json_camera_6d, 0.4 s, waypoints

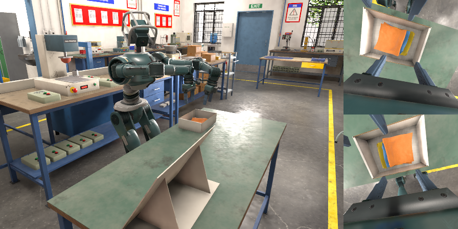R 122 -96 1618, 6 95 30, -55 28 -79, 78. L 243 -88 1600, -16 89 42, 52 -28 81, 77. Base. Camera 621, 1 -94 -33
{"right": {"position": [0.122, -0.096, 1.618], "rotation": [0.831, 0.116, -0.544, -0.553, 0.278, -0.786], "gripper": 0.078}, "left": {"position": [0.243, -0.088, 1.600], "rotation": [-0.840, -0.345, 0.419, 0.519, -0.283, 0.807], "gripper": 0.077}, "base": [0.000, 0.000, 0.000]}

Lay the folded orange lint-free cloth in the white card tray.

{"right": {"position": [0.055, -0.117, 1.567], "rotation": [0.773, 0.175, -0.609, -0.633, 0.253, -0.731], "gripper": 0.105}, "left": {"position": [0.247, -0.145, 1.647], "rotation": [-0.903, -0.261, 0.342, 0.415, -0.314, 0.854], "gripper": 0.104}, "base": [0.000, 0.000, 0.000]}
